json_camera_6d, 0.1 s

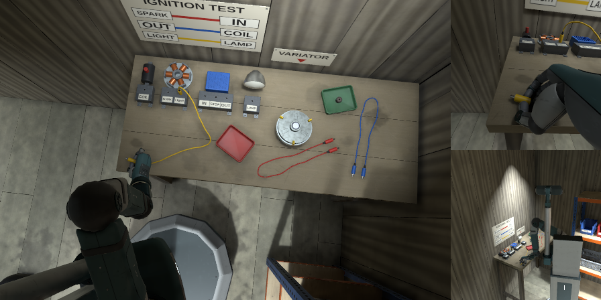R -318 38 1240, -50 -10 86, 44 -88 15, 1, tips 18 35 106, 19 58 107, 7 43 69. Base. Camera 1222, -1 -17 -98
{"arm": {"position": [-0.318, 0.038, 1.240], "rotation": [-0.740, -0.459, -0.491, 0.445, -0.882, 0.154], "gripper": 0.001, "thumb": [0.018, 0.035, 0.106], "index": [0.019, 0.058, 0.107], "middle": [0.007, 0.043, 0.069]}, "base": [0.000, 0.000, 0.000]}

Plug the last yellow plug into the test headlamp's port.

{"arm": {"position": [-0.318, 0.036, 1.233], "rotation": [-0.745, -0.456, -0.487, 0.443, -0.884, 0.150], "gripper": 0.000, "thumb": [0.018, 0.039, 0.104], "index": [0.019, 0.053, 0.105], "middle": [0.007, 0.043, 0.067]}, "base": [0.000, 0.000, 0.000]}
